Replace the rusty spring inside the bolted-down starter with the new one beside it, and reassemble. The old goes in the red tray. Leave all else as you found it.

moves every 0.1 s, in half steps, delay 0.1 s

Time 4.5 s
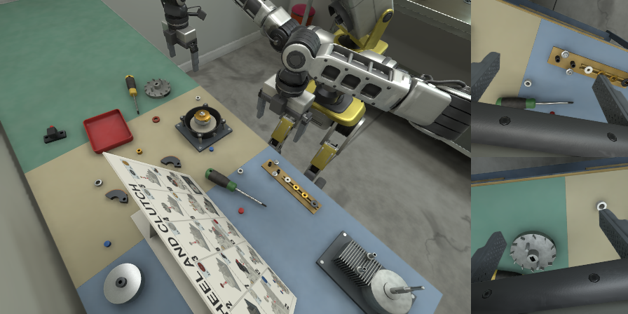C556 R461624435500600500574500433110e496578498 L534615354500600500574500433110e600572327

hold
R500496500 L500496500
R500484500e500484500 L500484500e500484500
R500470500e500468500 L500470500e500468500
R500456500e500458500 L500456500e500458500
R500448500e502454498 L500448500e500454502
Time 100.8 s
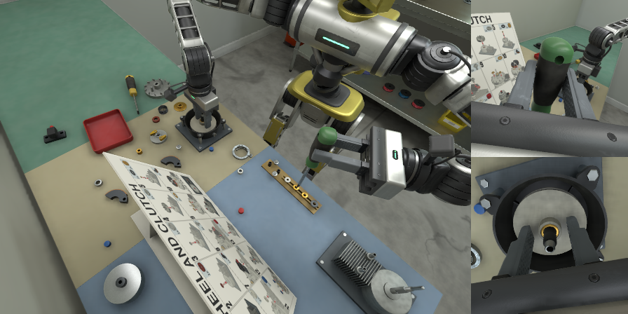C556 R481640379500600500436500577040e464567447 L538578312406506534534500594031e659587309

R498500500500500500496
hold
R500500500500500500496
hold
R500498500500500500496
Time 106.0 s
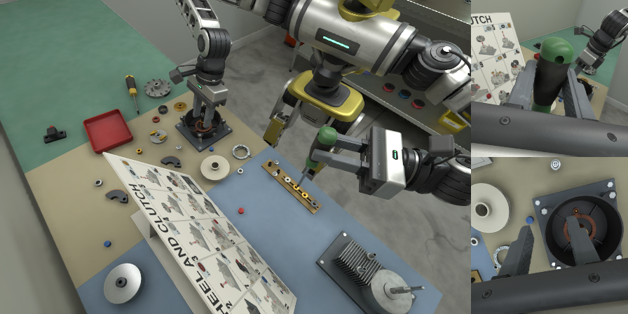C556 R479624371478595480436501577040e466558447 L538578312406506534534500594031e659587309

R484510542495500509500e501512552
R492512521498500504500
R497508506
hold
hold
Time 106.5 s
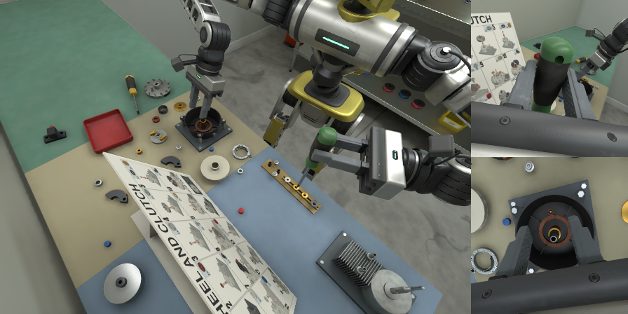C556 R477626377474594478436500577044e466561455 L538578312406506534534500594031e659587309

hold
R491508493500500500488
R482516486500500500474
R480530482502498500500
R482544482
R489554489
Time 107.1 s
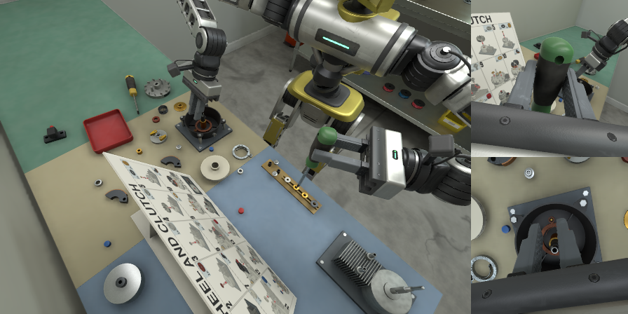C556 R474631374474594478435500576018e465563451 L538578312406506534534500594031e659587309

R496558496500500500495
R500548500
R502534502
R502520502
R500512502
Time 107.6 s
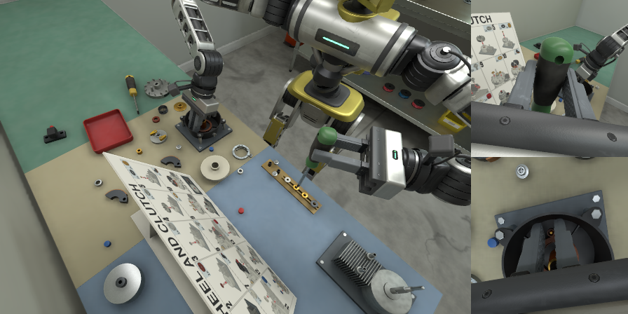C556 R473643373474594478435500576013e464567449 L538578312406506534534500594031e659587309

R500506500
hold
hold
R500500500500500500487
hold
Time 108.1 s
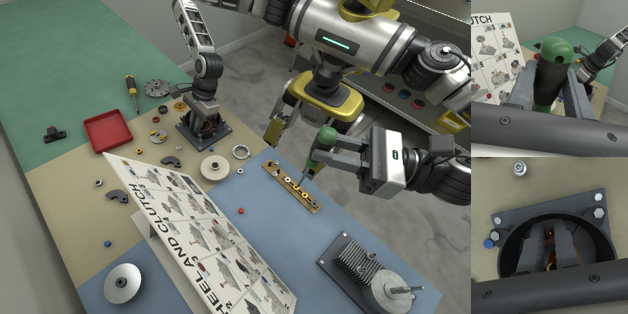C556 R473644373474594478435500576009e464567449 L538578312406506534534500594031e659587309

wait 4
R500496500
R500488500e502488500
R500470500
R500446498
R500422498
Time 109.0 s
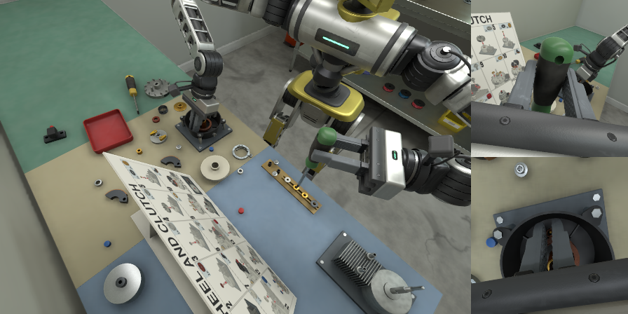C556 R473638373474594478435500576008e465565450 L538578312406506534534500594031e659587309

R498418502
R480426500
R458442500500500500500
R429468497e504494520
R405488498
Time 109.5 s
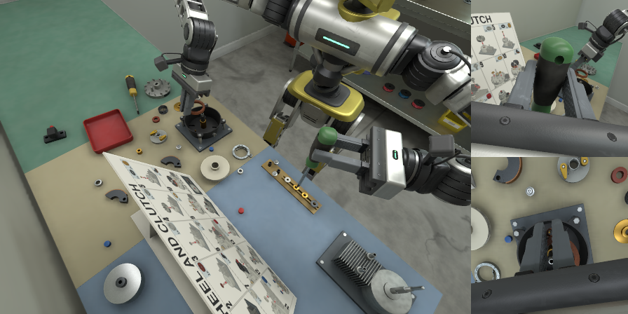C556 R465621373474594478435500576008e466560455 L538578312406506534534500594031e659587309

R393498497
R391502497
R389502497
R389502497
R389502497
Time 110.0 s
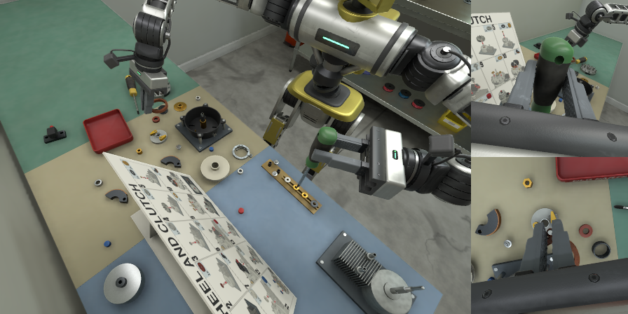C556 R435621372474594478435500576008e465563454 L538578312406506534534500594031e659587309

R391502497
R391500495e497502454
R393502495
R401506496
R417512496
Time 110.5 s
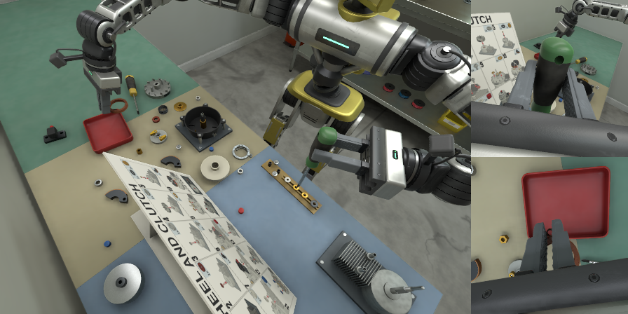C556 R405623371474594478435500576008e464566441 L538578312406506534534500594031e659587309

R447514497
R476514498
R492508499
hold
hold
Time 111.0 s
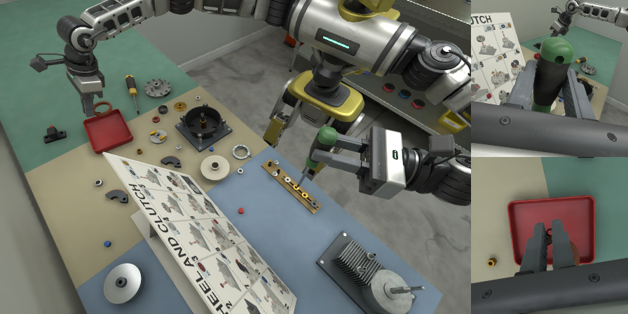C556 R399625371474594478435500576008e465569434 L538578312406506534534500594031e659587309

hold
R504514498
R506530495
R506554495
R508568495500498500500
R506568495
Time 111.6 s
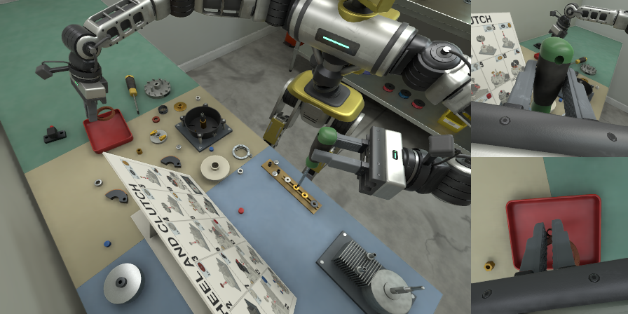C556 R400633370474594478435500576008e464574434 L538578312406506534534500594031e659587309

R504558498
R502542500
R500528500
R500516500
R500510500
